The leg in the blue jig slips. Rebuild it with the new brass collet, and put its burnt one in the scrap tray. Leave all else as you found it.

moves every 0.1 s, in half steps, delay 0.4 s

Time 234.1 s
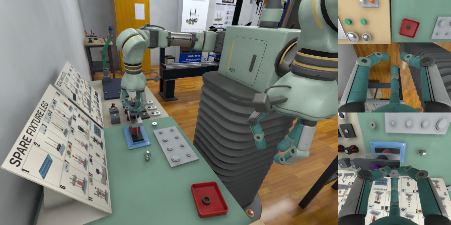C530 R471578393497600507484507402018t500482646i514508646m485508645e479521459 L555552310500600500421500562030t500523646i520489646m480489646e619504282

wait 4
R503494506501484499500t500506497i492495496m508495497
R503490506501464496500t500499500i499500500m501500500
R501486504503426494500t500498500i501501500m499501500
R501482504503394492500t500498500i502500499m499501499
R503480503503372492500i501499499
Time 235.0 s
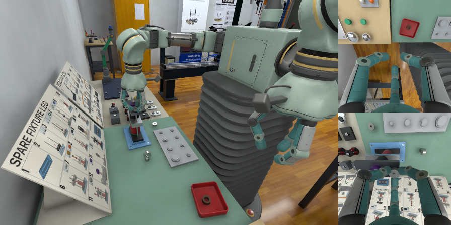C530 R471578393497600507483506402018t500482646i514508646m484508646e479521459 L555552310500600500421500561030t500523646i520489646m480489646e619504282

R501482504504364490500
R501488501504364490500i502501501m499501501
R501494501504364490500t500499501i503501501
R501496501503364489500m499501501
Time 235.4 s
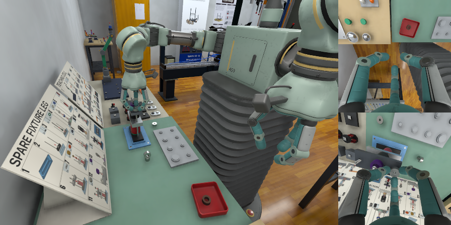C530 R471576393497600507532508406023t500480646i516510646m483509646e479515459 L555552310500600500421500561030t500523646i520489646m480489646e619504282

R501498504503362489500
R500496503503362489500t500499500
R501498504502362490500
R501496501502364490500
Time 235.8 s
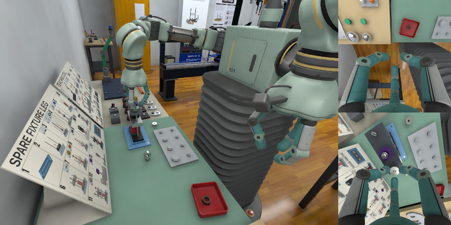C530 R471575393497600508592506462025t500479646i518510646m482510646e480509458 L555552310500600500421500561030t500523646i520489646m480489646e619504282

R501498504503364492500
R501498501504364490500
R501498504504362490500
R503498503504362490500
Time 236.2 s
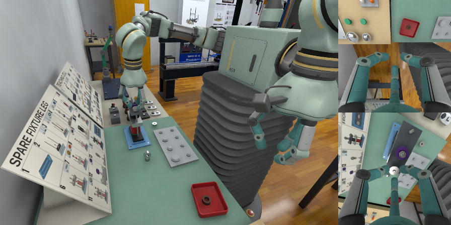C530 R471575393497600507589499545027t500478647i518511646m481510646e481505458 L555552310500600500421500561030t500523646i520489646m480489646e619504282

R501496504502362490500
R501496501503364489500
R500496503503364489500
R501498501504362490500
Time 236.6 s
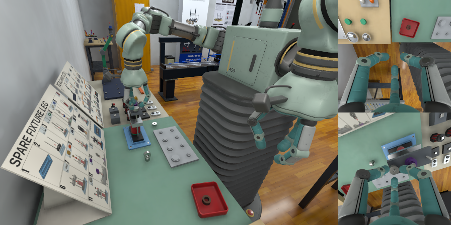C530 R471575393497600508524493597027t500478647i518511646m481510646e482502457 L555552310500600500421500562030t500523646i520489646m480489646e619504282

R501498504503362492500
R503504503502362490500
R501510504503364489500
R500514503504364490500
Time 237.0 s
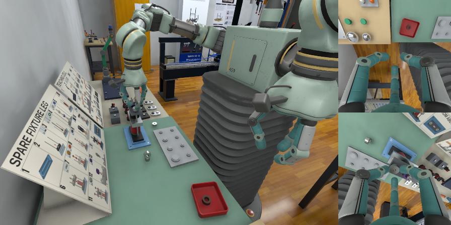C530 R471575393498600508443492582027t500478647i518511646m481510646e483499457 L555552310500600500421500561030t500523646i520489646m480489646e619504282

R500516503503372492500
R501510501503410494500
R503504503
R503498503501488499500
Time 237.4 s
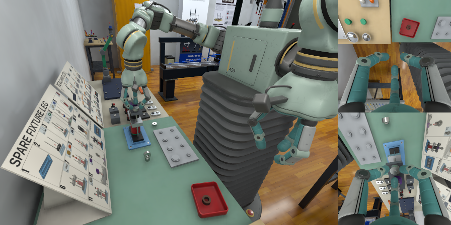C530 R471576393497600507401497510027t500478647i518511646m481510646e483498456 L555552310500600500421500561030t500523646i520489646m480489646e619504282

hold
hold
Rt500504500i497498500m504498500
Rt500505500i496498500
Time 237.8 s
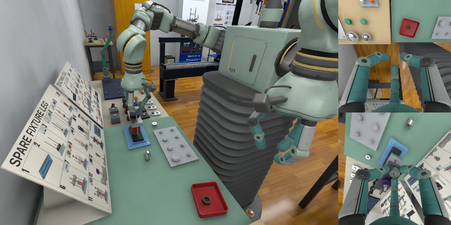C530 R471578393497600508408500461027t500478647i518511646m481510646e483499456 L555552310500600500421500561030t500523646i520489646m480489646e619504282

Rt500505500i496498500m504498500
Rt500502499i497498498m503498498
Rt500506497i491495495m509495495
Rt500510495i486492492m515492492
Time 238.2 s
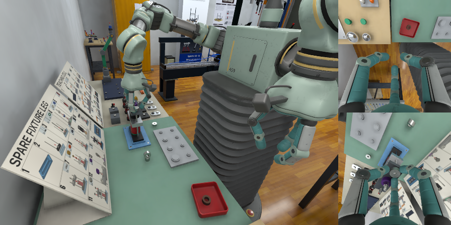C530 R471578393497600508408501461024t500480647i517510647m483510647e483499455 L555552310500600500421500561030t500523646i520489646m480489646e619504282

R501498501499506501500t500511494i485491491m516491491
R501498501497544503500
R501498501496588507500i485492492
R501498501496620510500t500511495
R501498501496628510500i484492492m516491491
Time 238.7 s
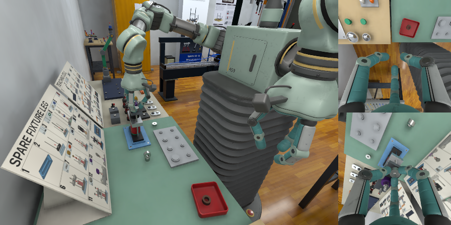C530 R471578393497600508408501461019t500483646i515509646m485508646e483499455 L555552310500600500421500562030t500523646i520489646m480489646e619504282

R500496503496630510500
R500496503496630510500i484492491e494518503
R500498503496630510500
R500498503496630510500
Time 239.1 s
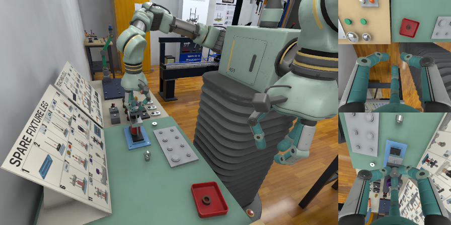C530 R471578393497600507401496513018t500483645i515508646m485508646e483500456 L555552310500600500421500562030t500523646i520489646m480489646e619504282

R500498503496630510500
R500498503496630510500
R501498504497630508500
R501498504497630508500
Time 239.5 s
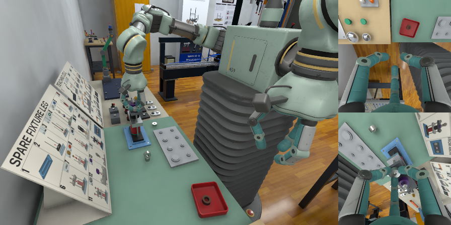C530 R471578393497600507441493581018t500483645i515508646m485508646e482503457 L555552310500600500421500561030t500523646i520489646m480489646e619504282

R501498504498630510500
R501498504497630511500
R501498504497630511500
R501498504496630510500
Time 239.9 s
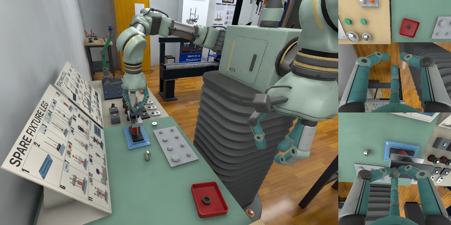C530 R471578393498600507518494598018t500483646i516508646m485508645e481505458 L555552310500600500421500561030t500523646i520489646m480489646e619504282

R501498504497630508500
R501498504497630508500i483492490m515493492e496530499
R503498503497632508500
R503498503496632510500
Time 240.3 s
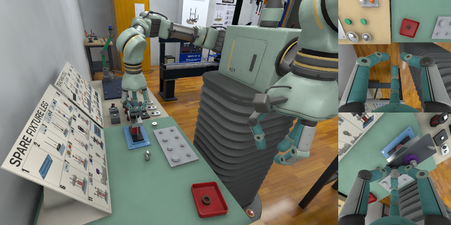C530 R471578393497600507584499554018t500483646i516508646m486508645e480508458 L555552310500600500421500561030t500523646i520489646m480489646e619504282

R503498503498630510500
R503498503498630510500
R503498503497630508500
R503498503496630510500
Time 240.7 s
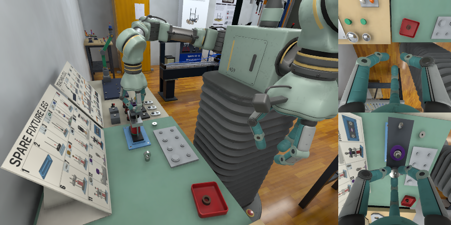C530 R471578393498600507597504476018t500483646i516508646m486508645e479513459 L555552310500600500421500562030t500523646i520489646m480489646e619504282

R503498503496630510500
R503498503497622508500
R503498503497584506500
R503498503500542503500t500512494i483493491m515493493
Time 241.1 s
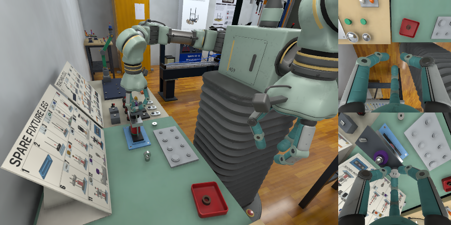C530 R471578393497600507549507413018t500482646i516508646m486507645e479518459 L555552310500600500421500562030t500523646i520489646m480489646e619504282

hold
hold
hold
R501496501499484499500t500506497i492496496m508496496
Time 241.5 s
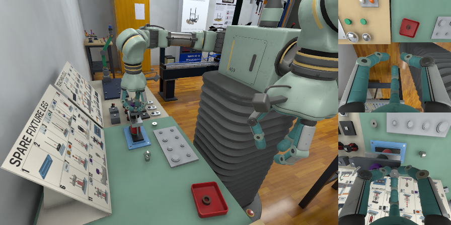C530 R471578393497600507485506401018t500482646i515508645m485508645e479521459 L555552310500600500421500562030t500523646i520489646m480489646e619504282

R501494501500464497500t500499500i500499500m501500500
R501488501501426496500t500499500i501501500m499501500
R503482503504392493500t500498500i502501500m499502500
R503478503504370490500
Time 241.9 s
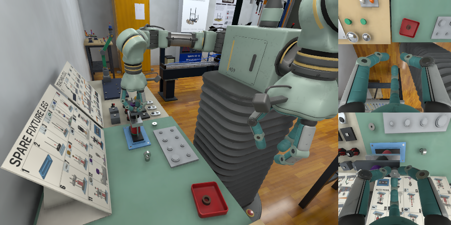C530 R471578393497600507483507402018t500482646i515508645m485508646e479521459 L555552310500600500421500561030t500523646i520489646m480489646e619504282

R503480503504364490500t500499500
R501486501503364489500t500499500i501500500m499501500
R500494503502364490500i501501500m498502500
R500498503504364490500i501501501m498502501
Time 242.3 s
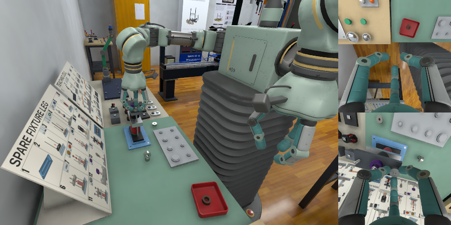C530 R471577393497600507532508406023t500480646i517510646m483508646e479516459 L555552310500600500421500561030t500523646i520489646m480489646e619504282

R501498504503362492500t500499501i501501501
R503496503504362490500
R503496503503362489500t500499500
R501498501504364490500
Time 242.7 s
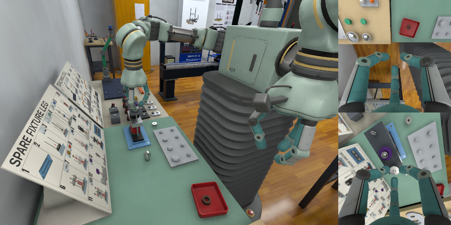C530 R471575393497600507592505462025t500479646i518510646m482510646e480510459 L555552310500600500421500561030t500523646i520489646m480489646e619504282

R500498503503364492500
R501498504503364492500
R501496504503362489500
R503496503503362489500
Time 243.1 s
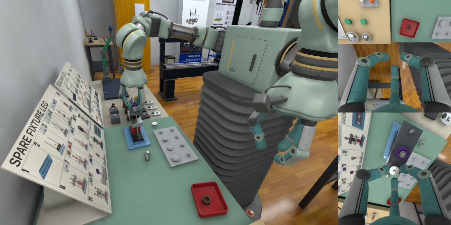C530 R471575393497600507589499545028t500478647i519511647m481511647e481506458 L555552310500600500421500562030t500523646i520489646m480489646e619504282

R501498501504362490500
R501498501503364492500
R500498503503364492500
R501498504503364489500
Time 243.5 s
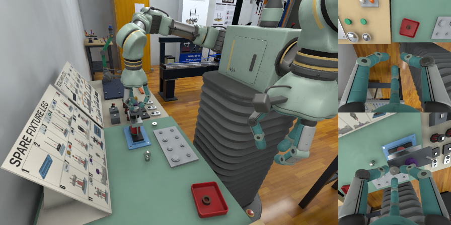C530 R471575393497600507524493597028t500478646i519511647m481511647e482502457 L555552310500600500421500561030t500523646i520489646m480489646e619504282

R501498504504362490500
R503502503504362490500
R503510503504362490500
R501514501503364489500
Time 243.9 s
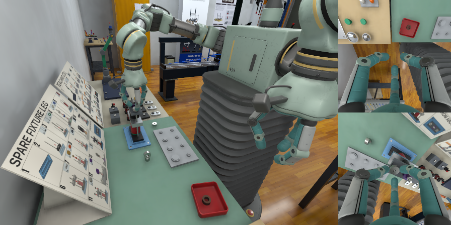C530 R471575393497600507443492582028t500478646i519511647m481511647e482500457 L555552310500600500421500561030t500523646i520489646m480489646e619504282

R500516503503372489500
R500512503502410493500
hold
R503500503500488500500
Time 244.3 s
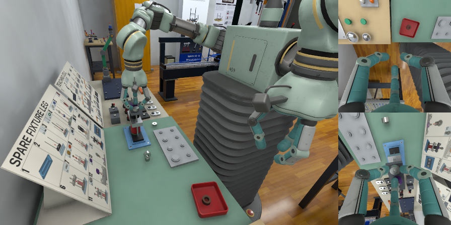C530 R471576393497600507401496510028t500478646i519511647m481511647e483498456 L555552310500600500421500561030t500523646i520489646m480489646e619504282

hold
hold
Rt500504500i496498500m504498500
Ri496497500m505497500
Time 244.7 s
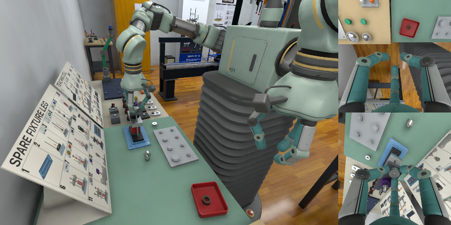C530 R471578393497600507408500461028t500478646i519511647m481511647e483499456 L555552310500600500421500561030t500523646i520489646m480489646e619504282

Rt500504500i495497500m505497500
Rt500501500i498499499m502499499
Rt500505497i492496495m508495495
Rt500510495i486492491m515492491
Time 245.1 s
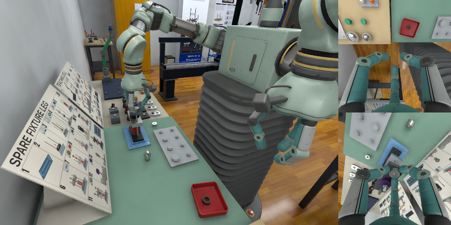C530 R471578393497600507408500461022t500481646i516510647m483510647e483499456 L555552310500600500421500562030t500523646i520489646m480489646e619504282

R501496504500506500500t500513494i483490490m518490490
R501496504499544504500
R501494504497588506500i483492491
R503496503496618510500e494520503
R503496503496628510500i482493491m516489490
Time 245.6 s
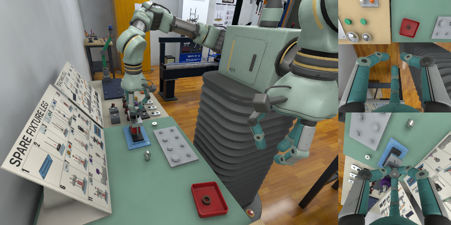C530 R471579393497600507408500461018t500483646i515508646m485509646e483499456 L555552310500600500421500561030t500523646i520489646m480489646e619504282

R503496503496630510500t500511495
R500496503496630510500
R500496503496630510500
R503496503496630510500
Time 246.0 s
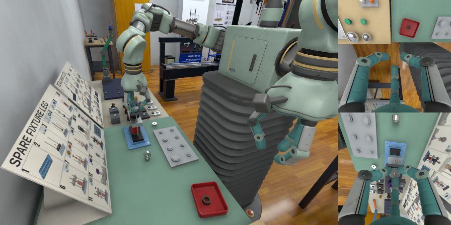C530 R471579393497600507403496522018t500483645i515507646m485510646e482501456 L555552310500600500421500561030t500523646i520489646m480489646e619504282

R503496503496630510500
R503496503497630508500
R503496503497630508500i481493490m515488490
R503496503497630511500
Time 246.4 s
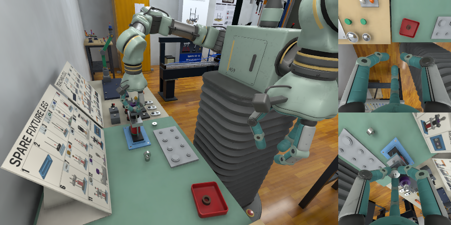C530 R471579393497600507450493586018t500483645i515508646m485509646e481504457 L555552310500600500421500562030t500523646i520489646m480489646e619504282

R503496503497630511500
R503496503496630510500
R503496503496632510500
R501496501496632510500
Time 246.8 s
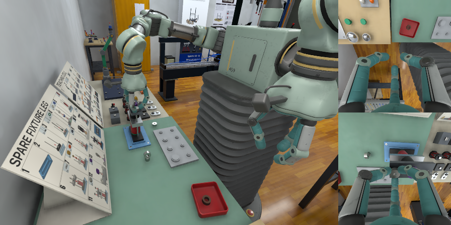C530 R471579393497600507528494596018t500483645i515508646m485509646e481506458 L555552310500600500421500562030t500523646i520489646m480489646e619504282

R501496501497630508500
R501496501497630508500i481494489m515489491
R501496501497630508500
R501496501497630511500
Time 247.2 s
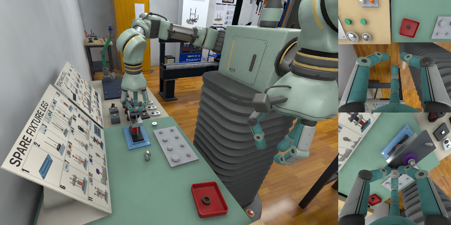C530 R471579393497600507589500545018t500483646i515508647m485509646e480509458 L555552310500600500421500562030t500523646i520489646m480489646e619504282

R501496501497630511500
R501496501497630511500e497534497
R503496503496630510500
R503496503496630510500
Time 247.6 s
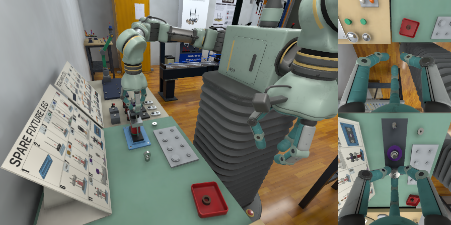C530 R471579393497600507594505466018t500483646i515508646m485508646e479513459 L555552310500600500421500561030t500523646i520489646m480489646e619504282

R501496501497630508500
R500496503497622508500
R500496503497584506500t500512493i483494491m516491491
R501496504499542504500
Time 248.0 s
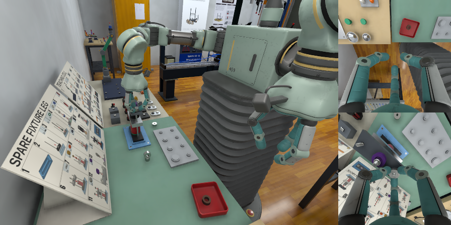C530 R471579393497600507540508409018t500482646i514508646m484508646e479519459 L555552310500600500421500561030t500523646i520489646m480489646e619504282

hold
R501496504500502500500
hold
R500496503500498500500t500509496i487496494m512493494
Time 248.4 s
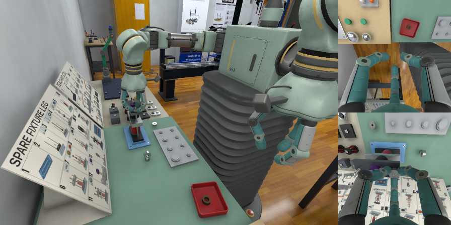C530 R471579393497600507484507402018t500483646i514508646m484508646e479523459 L555552310500600500421500561030t500523646i520489646m480489646e619504282

R500494503500484500500t500503499i495498498m504497498
R500492503500464497500t500499500i501500500m499500500
R500486503503426494500t500498500i502501500m499501500
R500480503503394492500m499501500
R501478501504372490500
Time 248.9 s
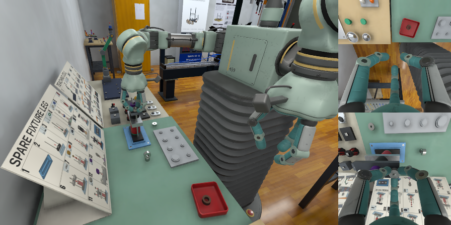C530 R471579393497600507485507401019t500482646i514509646m484508646e479522459 L555552310500600500421500561030t500523646i520489646m480489646e619504282

R503482503504364490500
R503488503504362490500t500499500i502501500m499501500
R503494503503362489500
R503496503503364489500t500498500m499502500
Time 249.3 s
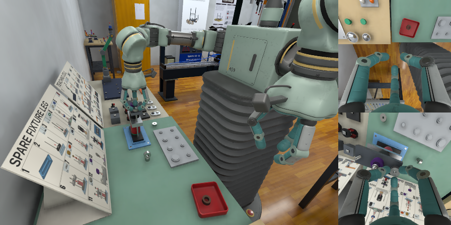C530 R471576393497600507541508409023t500480646i516510646m482509646e479517459 L555552310500600500421500562030t500523646i520489646m480489646e619504282

R503496503502364490500i502501500
R501496504503364492500
R501498504503362492500
R500498503504362490500t500500501i500500501
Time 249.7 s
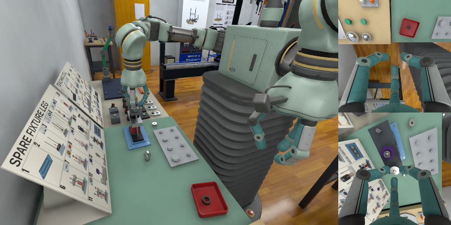C530 R471575393498600507596504472026t500479646i518510646m481510646e480511459 L555552310500600500421500561030t500523646i520489646m480489646e619504282

R501498501504362490500
R501496501504364490500
R503498503503364489500
R501498504503364489500
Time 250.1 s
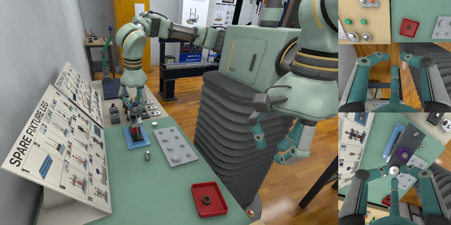C530 R471575393497600507584498555028t500478646i519511646m481511646e481506458 L555552310500600500421500561030t500523646i520489646m480489646e619504282

R501498504502362490500
R500496503503362492500
R501496501503362492500
R501498501504364490500
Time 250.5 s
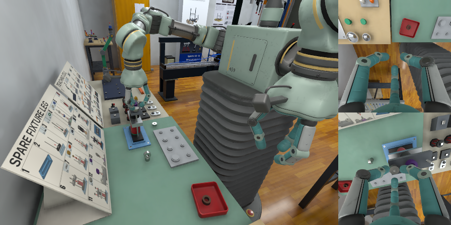C530 R471575393498600508514493599028t500478647i519511647m481511646e481503457 L555552310500600500421500561030t500523646i520489646m480489646e619504282

R503500503503364489500
R501504504503364489500
R501508504503362489500
R501514504504362490500
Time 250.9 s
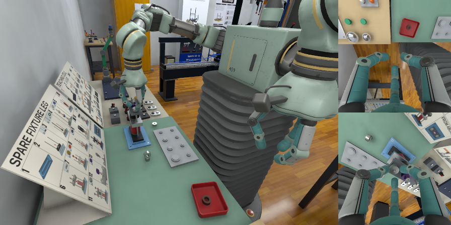C530 R471575393497600507434492575028t500478647i519511647m481511646e482500457 L555552310500600500421500562030t500523646i520489646m480489646e619504282

R501516501503370492500
R501512501503410494500
R501506501500456497500
hold
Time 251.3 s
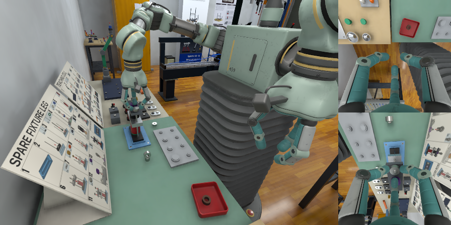C530 R471576393497600507400498499028t500478647i519511647m481511646e483499456 L555552310500600500421500561030t500523646i520489646m480489646e619504282

R501498504
hold
hold
hold
